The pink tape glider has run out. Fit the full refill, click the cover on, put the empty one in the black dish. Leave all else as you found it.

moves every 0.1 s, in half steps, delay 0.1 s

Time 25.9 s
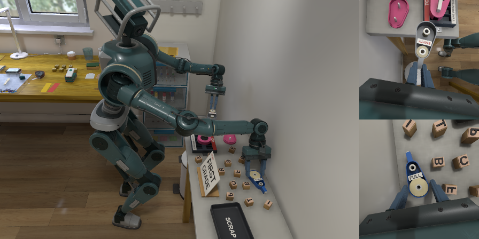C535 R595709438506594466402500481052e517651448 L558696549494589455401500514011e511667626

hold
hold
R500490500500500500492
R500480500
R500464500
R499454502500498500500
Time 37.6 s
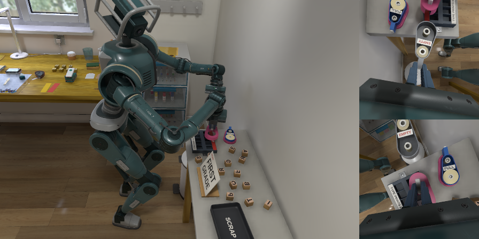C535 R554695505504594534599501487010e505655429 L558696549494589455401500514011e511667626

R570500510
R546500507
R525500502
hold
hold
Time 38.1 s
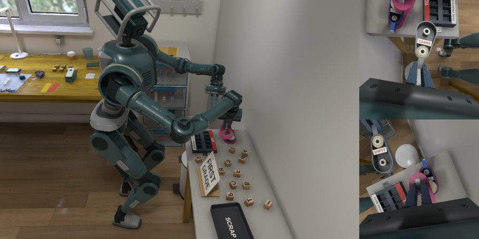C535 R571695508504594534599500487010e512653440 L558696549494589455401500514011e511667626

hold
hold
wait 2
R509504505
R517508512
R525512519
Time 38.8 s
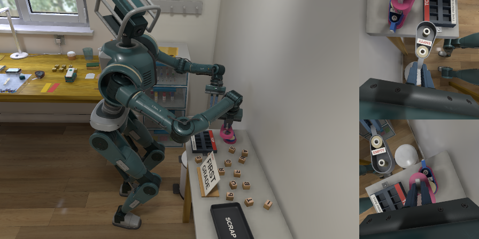C535 R571695508504594534599500487010e513653440 L558696549494589455401500514011e511667626

R531516523
R524522516
R514524509
R505522504
R502520501
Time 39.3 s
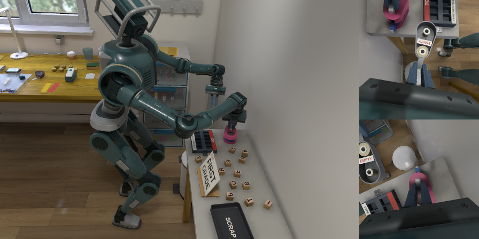C535 R578701512504594534599500487010e516654448 L558696549494589455401500514011e511667626

R500516500
R500514500
R500514500
R500516500
R500520500
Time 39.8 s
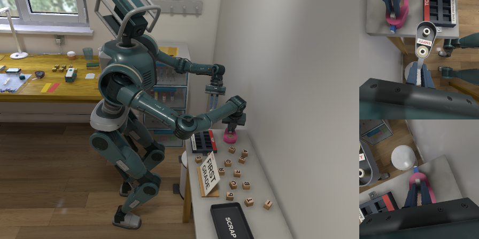C535 R578704513504594534599500487010e515655448 L558696549494589455401500514011e511667626

R500528500
R498536499
R499542497
R498544499
R498548499
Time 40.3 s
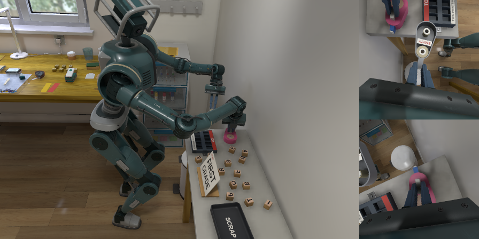C535 R578705513505594534599500487010e516655449 L557696549494589455401501514011e510667626

hold
hold
R496544499
R496538499
R496528499
R496518499
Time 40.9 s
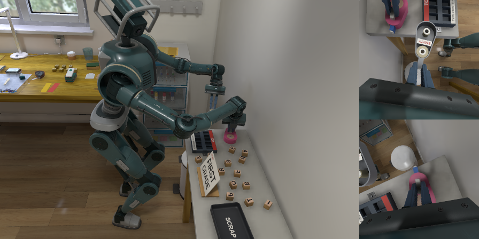C535 R578705513505594534599500487010e516655449 L557696549494589455401500514011e510667626

R498508499
R498498499
R498492499
R498488499
hold
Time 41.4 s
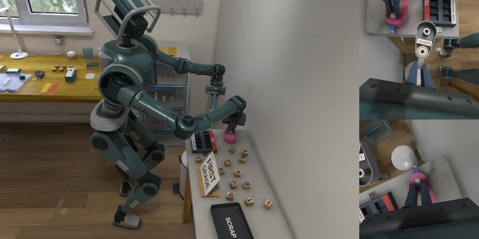C535 R578704513504594534599500487010e515655448 L558696549494589455401500514011e511667626

hold
hold
R500504500
R500508500
R500508500
R500504500500500500525
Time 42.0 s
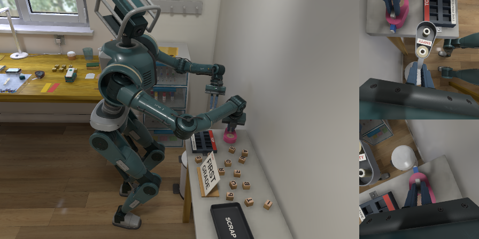C535 R578704512504594534599500487010e515655448 L558696549494589455401500514011e511667626

R500502500
hold
hold
hold
hold
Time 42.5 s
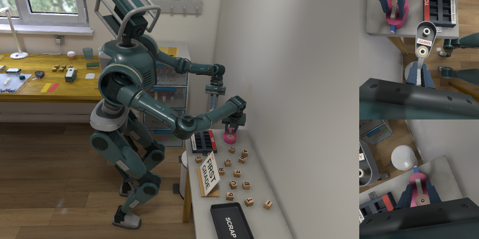C535 R578704513504594534599500487035e515655448 L558696549494589455401500514011e511667626

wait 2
R500492500
R500480500
R500464500
R497454501500500500534
R489452507
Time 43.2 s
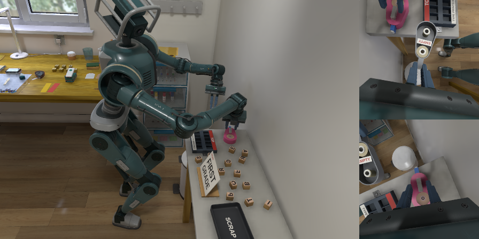C535 R578699512504594534599500487037e516653448 L558696549494589455401500514011e511667626

R475458517
R452472533500502500500
R433486545
R422494553
R424496553500502500500
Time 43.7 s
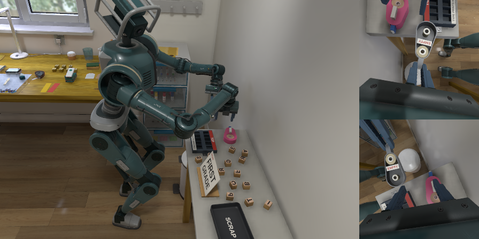C535 R563691522505594534599500486069e515652444 L558696549494589455401500514011e511667626

R442504544
R462514534
R482524524
R494526517
R501522511
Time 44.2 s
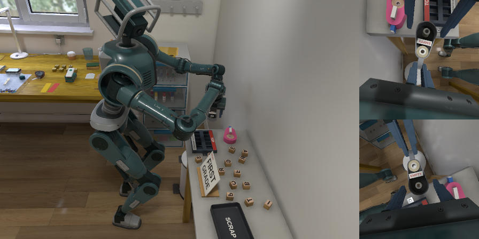C535 R554694529505594534599500485069e515655446 L558696549494589455401500514011e511667626

R502516507
hold
hold
hold
R500500500500500500477
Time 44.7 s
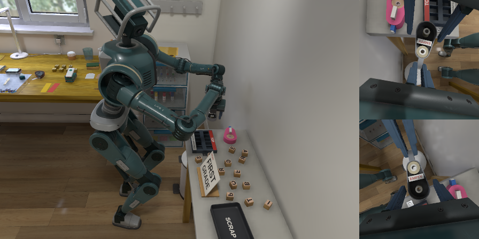C535 R554697531505594534599500485069e515656447 L558696549494589455401500514011e511667626

hold
hold
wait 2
R501500498500500500491
L500500500500500500520
hold
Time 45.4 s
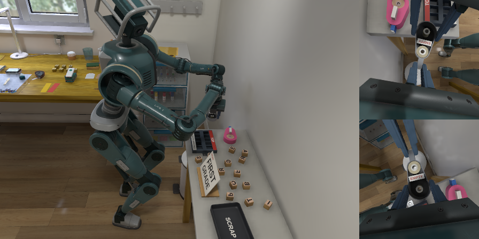C535 R554697531505594534599500486051e515656447 L558696549494589455401500514011e511667626

hold
hold
hold
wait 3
R499498491
R496498480
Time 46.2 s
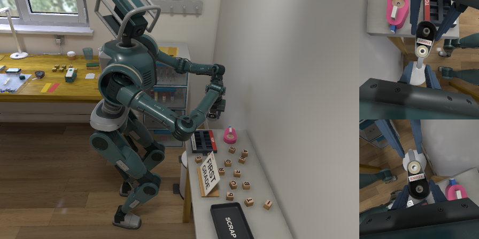C535 R554697530505594534599500486051e514656447 L558696549494589455401500514031e510667626

R496492461500504500500
R494482446500510500500
R497464432500520500500
R501448425500528500500
R504434422500536500500
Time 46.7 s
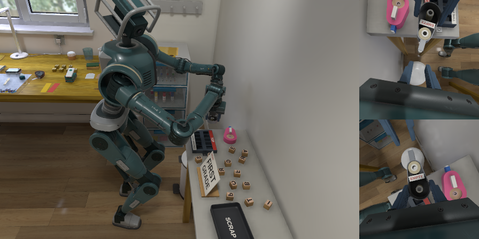C535 R553692519508594534597500478051e510655437 L558696549494589455401500514031e510667626

R504430422500540500500
R505432420500544500500
R506438416500544500500
R507454408500548500500
R507474399500552500500
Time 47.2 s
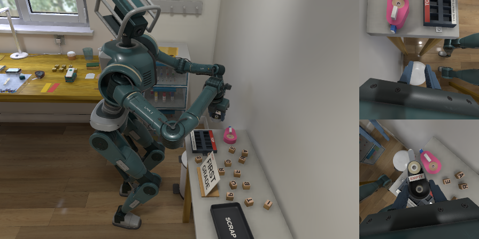C535 R556673495521594528580500440051e501645420 L558696549494589455401500514031e510667626

R505490392500554500500
R506498391500556500500
R505500388500558500500
R505502388500558500500
R505502388500556500500
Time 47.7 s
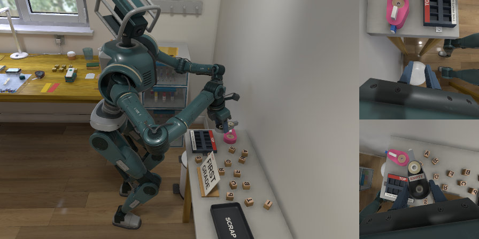C535 R557671468531594515544500410051e489643410 L558696549494589455401500514031e510667626

R505502388500556500500
R503500385498558499500
R503500387498558499500
R503500387500556500500
R500502389500556500500
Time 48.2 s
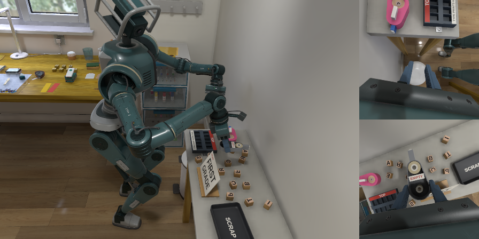C535 R559672438534594497491500400051e478640403 L558696549494589455401500514031e510667626

R500506391500556500500
R500514395498554499500
R500530401498550499500
R500548410498546499500
R500562416498542499500
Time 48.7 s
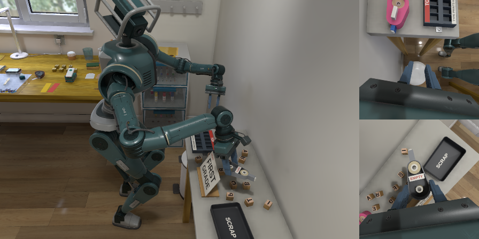C535 R560675409528594481444500417051e473639401 L558696549494589455401500514031e510667626

R500568422498540499500
R501570427500538500500
R499564430500536500500
R500548448498528499500
R500530468498518499500
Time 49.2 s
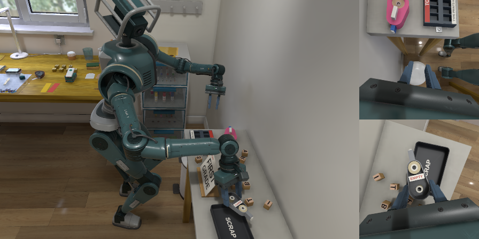C535 R561693388519594472417500444051e475644403 L558696549494589455401500514031e510667626

R501514485
R499504496
hold
hold
hold
R500506500
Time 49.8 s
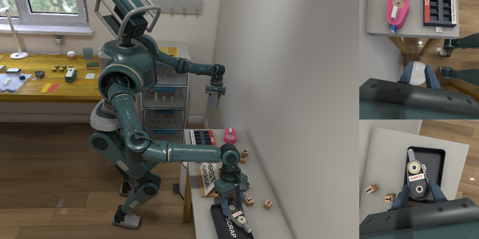C535 R561697383517594470413500450051e476645404 L558696549494589455401500514031e510667626

R497514501
R495528503
R495536503
R497538501
R500534500
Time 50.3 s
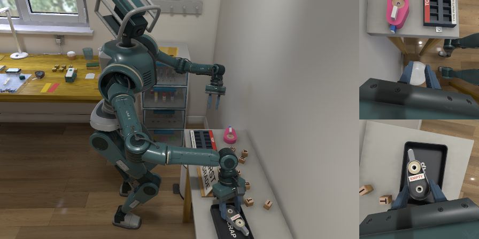C535 R560705384517594470413500450051e476647404 L558696549494589455401500514031e511667626

R500528500
R500522500
R500514500
R500508500
R500504500
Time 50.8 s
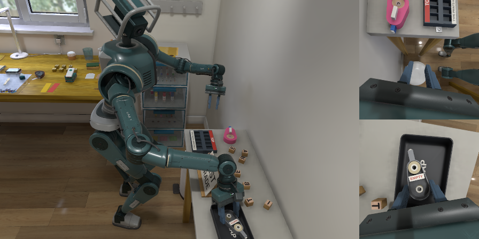C535 R560709384517594470413500451051e476649405 L558696549494589455401500514031e511667626

hold
L500500500
hold
hold
R500502500
R500500500500500500512
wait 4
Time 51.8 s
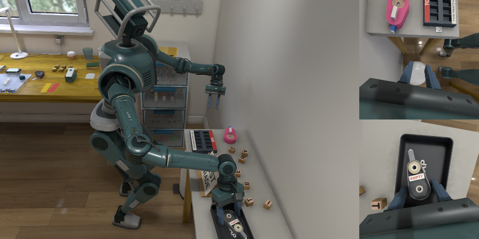C535 R560710384517594470413500451063e476649405 L558696549494589455401500514031e510667626

hold
R500492500
R500480500
R498462499
R495450496
R485440487
R475436479
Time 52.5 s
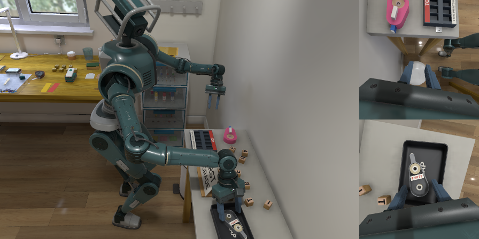C535 R559702383517594470413500450063e475646404 L558696549494589455401500514031e510667626

R467436472500502500500
R466440470
R470454476
R480470483
R490486492
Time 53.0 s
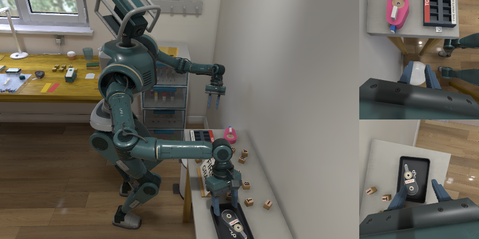C535 R552686376517594470413500451063e468640400 L558696549494589455401500514031e510667626

hold
hold
hold
hold
hold
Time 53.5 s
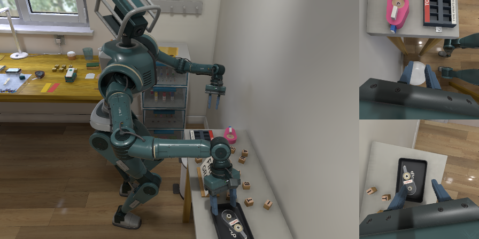C535 R550685375517594470413500451063e467639399 L558696549494589455401500514031e510667626

hold
hold
hold
hold
hold
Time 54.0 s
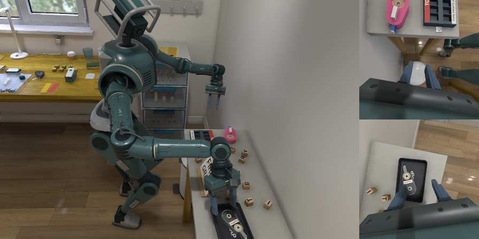C535 R550685375517594470413500451063e467639399 L558696549494589455401500514031e510667626

done
